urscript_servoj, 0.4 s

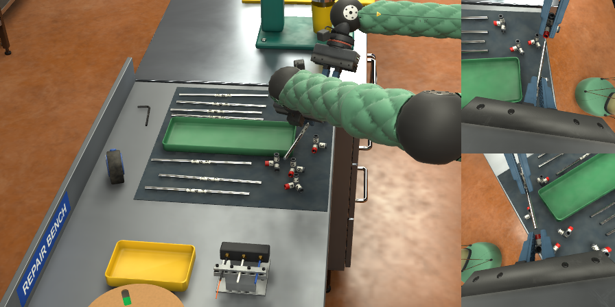R joints 78 -14 -69 43 -81 78 -64, 857 431 979, -27 58 -77, 91 42 0, 12. L joints -50 114 31 93 -38 47 -68, 800 537 978, 28 -54 -80, -89 -46 0, 7. Torso joints 652. Camera -308 1536 1990, 66 -46 -60, -60 -80 -5
servoj([1.3571, -0.2494, -1.2014, 0.7482, -1.4193, 1.3552, -1.1103]) # right
rq_move(226) # right
servoj([-0.8676, 1.9821, 0.5353, 1.6173, -0.6683, 0.8228, -1.1802]) # left
rq_move(239) # left
set_torso([0.652])

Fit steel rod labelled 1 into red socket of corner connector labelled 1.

servoj([1.3614, -0.2641, -1.1985, 0.7195, -1.4079, 1.3838, -1.1569]) # right
rq_move(255) # right
servoj([-0.8663, 1.9823, 0.5345, 1.6180, -0.6697, 0.8226, -1.1782]) # left
rq_move(255) # left
